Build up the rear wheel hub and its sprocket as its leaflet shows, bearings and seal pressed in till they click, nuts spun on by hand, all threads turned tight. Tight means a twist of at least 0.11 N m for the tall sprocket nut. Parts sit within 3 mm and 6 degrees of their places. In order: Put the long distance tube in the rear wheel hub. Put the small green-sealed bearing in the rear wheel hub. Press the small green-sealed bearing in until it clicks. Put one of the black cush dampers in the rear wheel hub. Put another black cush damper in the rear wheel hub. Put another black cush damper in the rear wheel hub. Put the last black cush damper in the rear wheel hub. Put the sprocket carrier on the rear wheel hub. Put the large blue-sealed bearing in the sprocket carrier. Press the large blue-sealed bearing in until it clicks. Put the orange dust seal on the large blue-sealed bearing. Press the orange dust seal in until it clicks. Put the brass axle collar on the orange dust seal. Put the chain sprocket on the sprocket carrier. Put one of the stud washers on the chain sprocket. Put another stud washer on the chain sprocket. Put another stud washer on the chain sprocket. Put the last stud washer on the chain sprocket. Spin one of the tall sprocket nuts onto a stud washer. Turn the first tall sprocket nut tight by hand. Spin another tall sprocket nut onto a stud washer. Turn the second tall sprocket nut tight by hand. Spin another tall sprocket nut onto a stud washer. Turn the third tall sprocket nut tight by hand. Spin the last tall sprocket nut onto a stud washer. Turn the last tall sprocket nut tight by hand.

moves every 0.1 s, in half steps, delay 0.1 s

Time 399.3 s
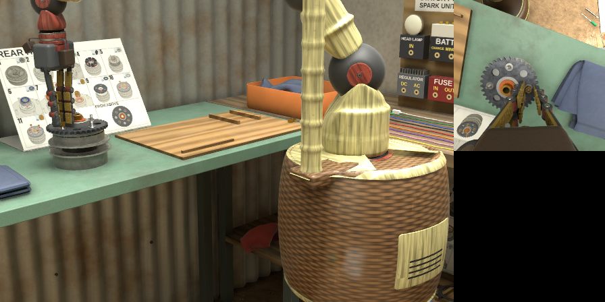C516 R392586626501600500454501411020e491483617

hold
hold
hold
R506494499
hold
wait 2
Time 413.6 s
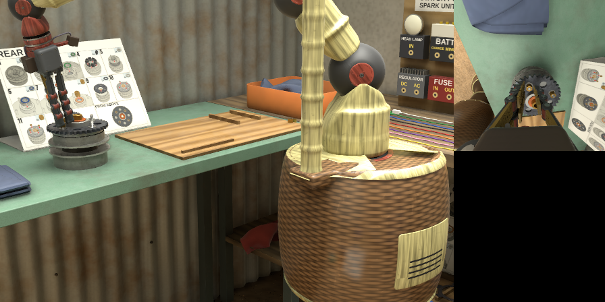C516 R392586626513597519423497564021e485489611

R503498500484382476500
R503500500485382474500
R503504500484382476500
R504504498484382476500
R506500499484382476500
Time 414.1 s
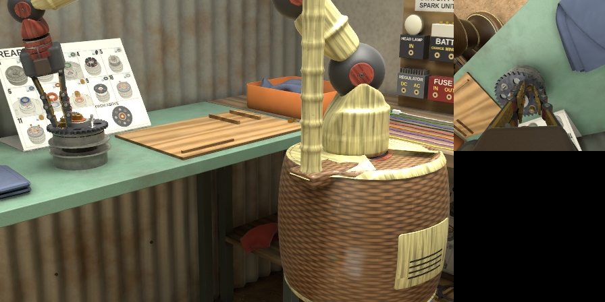C516 R392587626513597520409520464021e484490611

R506498499488408483491
R503498500494452492500
R503496500
hold
hold
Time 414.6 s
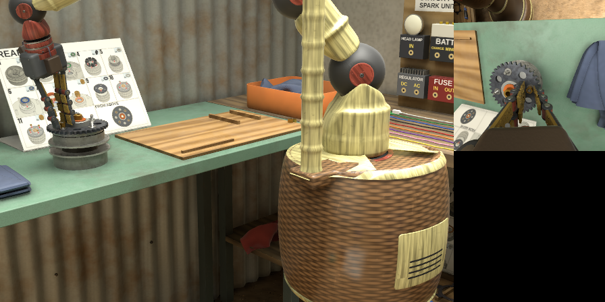C516 R392587626513597520434523429018e484489611

hold
hold
hold
R504496501505526504496
R504496501510570513500
R504496501515604520500
